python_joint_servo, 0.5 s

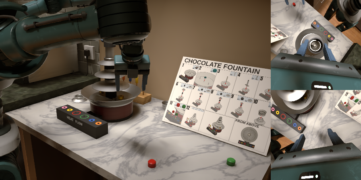R joints 120 64 -124 124 -81 53 -5, 412 -196 213, 21 36 -91, 86 -50 0, 78. L joints 108 21 -98 65 -44 98 -92, 482 62 343, -38 -33 -86, -66 75 1, 50. Torso joints 505. Base. Camera -63 -882 487, 55 77 -32, 81 -58 1
right.servo_j([2.089, 1.122, -2.161, 2.165, -1.412, 0.927, -0.094])
right.gripper.move(0.078)
left.servo_j([1.882, 0.369, -1.712, 1.137, -0.766, 1.707, -1.599])
left.gripper.move(0.050)
torso.move(0.505)
base.move(0.000, 0.000, 0.000)

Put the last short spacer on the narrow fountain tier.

right.servo_j([2.089, 1.121, -2.161, 2.164, -1.411, 0.926, -0.095])
left.servo_j([1.803, 0.393, -1.729, 1.196, -0.820, 1.622, -1.617])
left.gripper.move(0.047)
